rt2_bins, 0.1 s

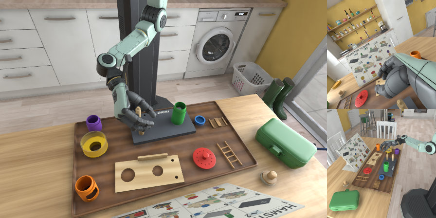R 481 -374 172, 72 52 -46, 58 -81 -2, 26, tips 19 34 149, 30 78 150, 8 79 149, -13 48 80. Base. Camera 795 -625 659, -49 48 -73, 63 77 9

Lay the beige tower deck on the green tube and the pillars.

0 128 128 128 128 128 128 196 128 128 128 128 128 128 128 128 128 128 128 128 147 128 128
